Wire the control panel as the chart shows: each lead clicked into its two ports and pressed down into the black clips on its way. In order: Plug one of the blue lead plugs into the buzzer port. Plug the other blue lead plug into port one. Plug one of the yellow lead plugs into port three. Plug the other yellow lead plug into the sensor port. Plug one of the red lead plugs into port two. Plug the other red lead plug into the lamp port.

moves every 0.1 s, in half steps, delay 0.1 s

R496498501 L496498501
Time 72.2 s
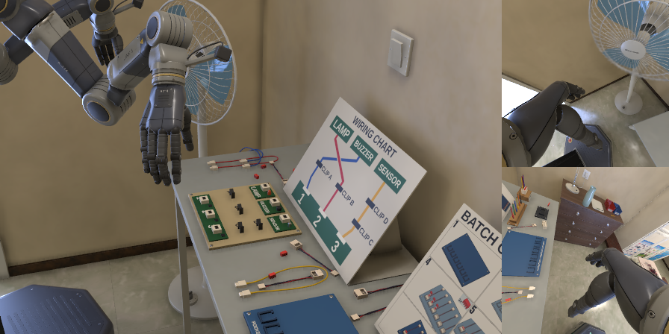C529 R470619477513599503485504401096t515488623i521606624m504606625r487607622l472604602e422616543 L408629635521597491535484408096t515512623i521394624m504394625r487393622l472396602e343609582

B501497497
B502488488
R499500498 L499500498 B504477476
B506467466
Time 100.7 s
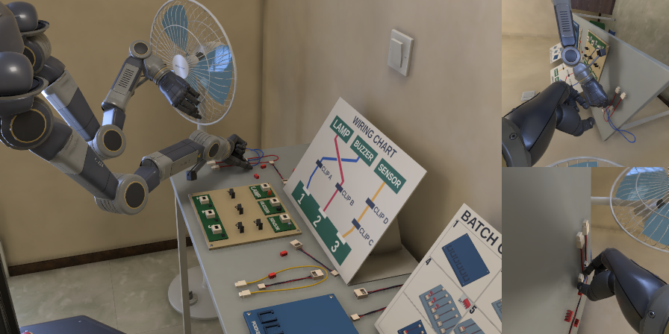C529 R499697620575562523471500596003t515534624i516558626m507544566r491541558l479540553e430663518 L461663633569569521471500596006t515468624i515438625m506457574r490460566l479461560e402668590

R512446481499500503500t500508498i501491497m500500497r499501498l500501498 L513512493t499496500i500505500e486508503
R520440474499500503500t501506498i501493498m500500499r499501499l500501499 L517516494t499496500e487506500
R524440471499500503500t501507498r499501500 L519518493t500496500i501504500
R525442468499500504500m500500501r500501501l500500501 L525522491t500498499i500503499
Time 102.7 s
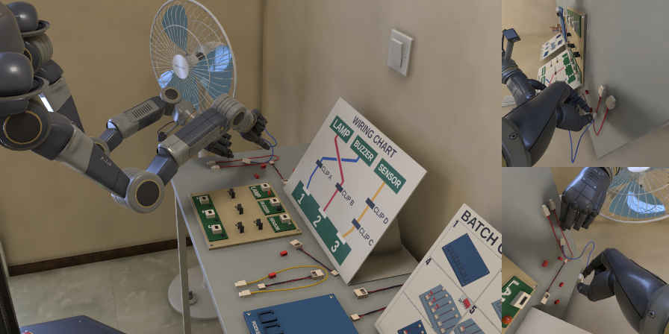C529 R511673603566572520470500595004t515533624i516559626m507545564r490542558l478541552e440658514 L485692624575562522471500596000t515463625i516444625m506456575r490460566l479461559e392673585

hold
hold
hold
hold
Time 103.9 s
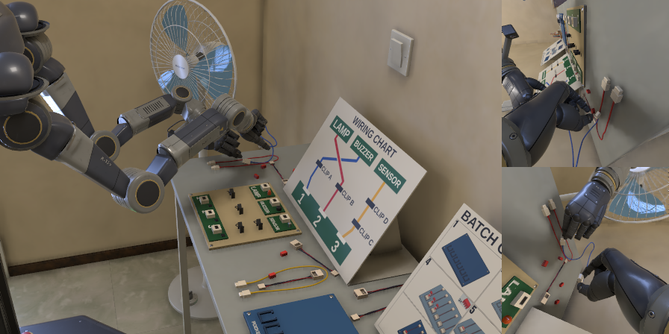C529 R511673603566572520470500595004t515533624i516559626m507545564r490542558l478541552e440658514 L495691624578562514482500598000t515463625i516444625m506456575r490460566l479461559e401668589

L535502496500516500500
L520510497
L506516500
L499512503
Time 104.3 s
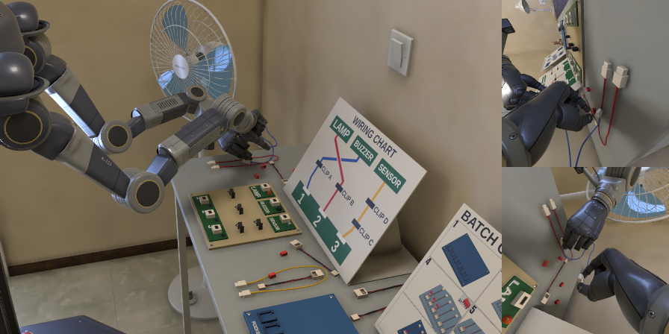C529 R511673603566572520470500595004t515533624i516559626m507545564r490542558l478541552e440658514 L500694624578562509489500599000t515463625i516444625m506456575r490460566l479461559e406664593

L498506505
L498504507
L499504509
L498506507
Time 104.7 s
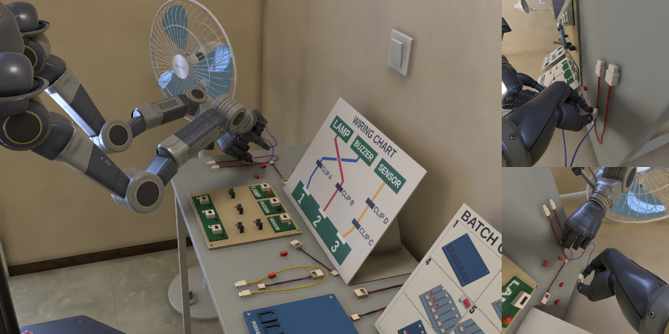C529 R511673603566572520470500595004t515533624i516559626m507545564r490542558l478541552e440658514 L500695625578561509489500599000t514463625i516444625m506456575r490460566l479461559e407664594

L498506507500498500500t501499500
L498506507500496500500
L498504507500496500500
L498500507500496500500
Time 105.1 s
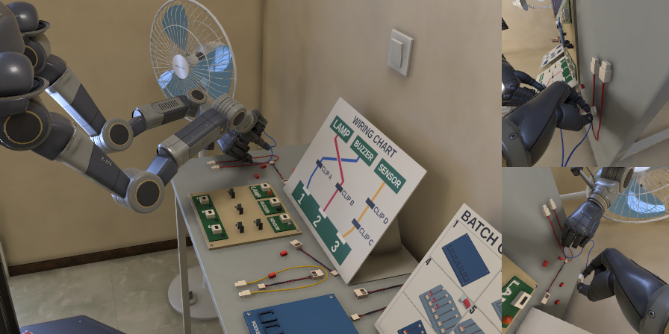C529 R511673603566572520470500595004t515533624i516559626m507545564r490542558l478541552e440658514 L500697627578562510487500599000t515462624i516444626m506456575r490460566l479461559e406664594

L498498507502496499500
L498500505502496499500
L498500501500498500500i500501500
hold
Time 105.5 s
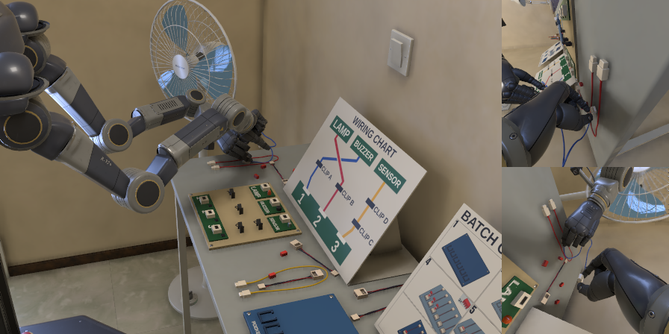C529 R511673603566572520470500595004t515533624i516559626m507545564r490542558l478541552e440658514 L500697628578561513484500599000t515462625i516443626m506456575r490460566l479461559e406664594

hold
hold
hold
L490498497
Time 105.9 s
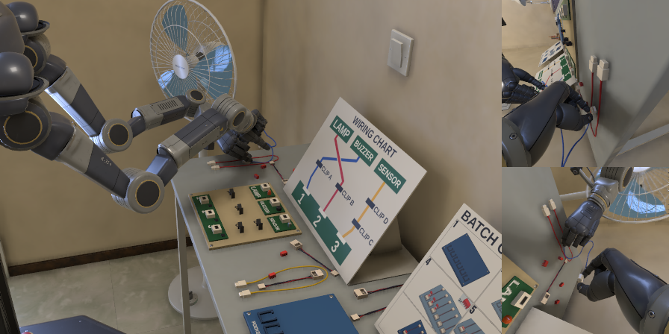C529 R511673603566572520470500595004t515533624i516559626m507545564r490542558l478541552e440658514 L500697628578561513484500599000t515462625i516444626m506456575r490460566l479461559e406664594

Rt502507498m500500501 L482500496
L478500493
L476500493
L476500493e492506488
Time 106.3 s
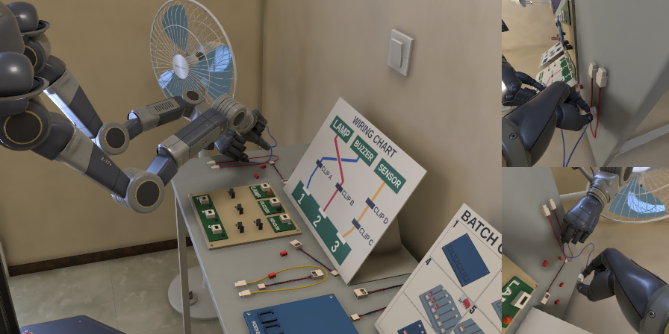C529 R511673603566572520470500595004t516533624i516559626m507545565r490542558l478541552e440658514 L496697628578561513484500599000t515462625i516444626m506456575r490460566l479461559e403667593

L476500493t500501500
L479500495
L482500496
L488500496
